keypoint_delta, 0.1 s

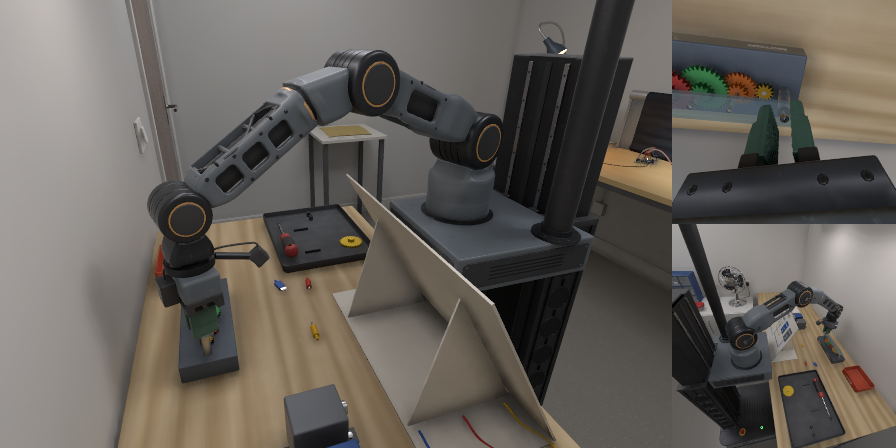R -210 400 492, 1 100 0, 58 0 -82, 16. Base. Camera 498, 0 43 90, 100 1 0

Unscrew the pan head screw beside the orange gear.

R500500500517499506483499494 B500500500
